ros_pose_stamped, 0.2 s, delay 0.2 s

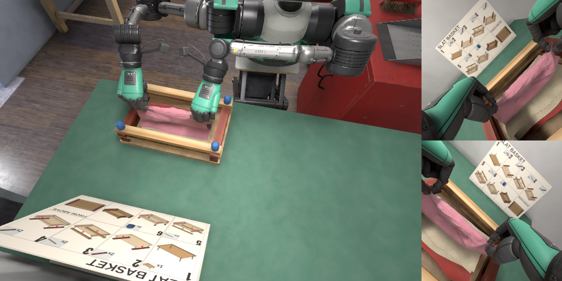R 416 -442 916, -2 2 -100, 100 3 -2, 0, tips 16 39 123, 17 54 124, 7 45 63, -10 43 56, -22 42 51. L 443 -249 916, 1 1 -100, -95 30 -1, 0, tips 15 -40 124, 17 -53 125, 7 -45 63, -11 -43 56, -22 -42 51. Base. Camera 845 -183 1511, -48 -4 -88, -10 100 1
right_pose: {position: {x: 0.4160, y: -0.4422, z: 0.9158}, orientation: {x: -0.695, y: -0.719, z: 0.002, w: 0.015}}
right_gripper: {position: 0.0000}
right_thumb: {thumb_x: 0.0161, thumb_y: 0.0385, thumb_z: 0.1231}
right_index: {index_x: 0.0169, index_y: 0.0536, index_z: 0.1244}
right_middle: {middle_x: 0.0067, middle_y: 0.0448, middle_z: 0.0627}
right_ring: {ring_x: -0.0098, ring_y: 0.0426, ring_z: 0.0559}
right_little: {little_x: -0.0221, little_y: 0.0420, little_z: 0.0509}
left_pose: {position: {x: 0.4426, y: -0.2487, z: 0.9158}, orientation: {x: -0.590, y: 0.808, z: 0.000, w: 0.006}}
left_gripper: {position: 0.0000}
left_thumb: {thumb_x: 0.0151, thumb_y: -0.0398, thumb_z: 0.1236}
left_index: {index_x: 0.0167, index_y: -0.0525, index_z: 0.1247}
left_middle: {middle_x: 0.0067, middle_y: -0.0450, middle_z: 0.0630}
left_ring: {ring_x: -0.0106, ring_y: -0.0429, ring_z: 0.0558}
left_little: {little_x: -0.0221, little_y: -0.0417, little_z: 0.0507}
base: {forward: 0.0000, left: 0.0000, turn_left: 0.000}

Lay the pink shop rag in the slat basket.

right_pose: {position: {x: 0.4023, y: -0.4399, z: 0.9030}, orientation: {x: -0.695, y: -0.719, z: 0.002, w: 0.015}}
right_thumb: {thumb_x: 0.0184, thumb_y: 0.0626, thumb_z: 0.1121}
right_index: {index_x: 0.0212, index_y: 0.0294, index_z: 0.1114}
right_middle: {middle_x: 0.0067, middle_y: 0.0448, middle_z: 0.0625}
right_ring: {ring_x: -0.0107, ring_y: 0.0424, ring_z: 0.0562}
right_little: {little_x: -0.0217, little_y: 0.0419, little_z: 0.0507}
left_pose: {position: {x: 0.4289, y: -0.2464, z: 0.9030}, orientation: {x: -0.589, y: 0.808, z: 0.001, w: 0.006}}
left_thumb: {thumb_x: 0.0185, thumb_y: -0.0655, thumb_z: 0.1117}
left_index: {index_x: 0.0216, index_y: -0.0280, index_z: 0.1119}
left_middle: {middle_x: 0.0067, middle_y: -0.0450, middle_z: 0.0629}
left_ring: {ring_x: -0.0103, ring_y: -0.0429, ring_z: 0.0558}
left_little: {little_x: -0.0217, little_y: -0.0417, little_z: 0.0507}
base: {forward: 0.0000, left: 0.0001, turn_left: 0.000}
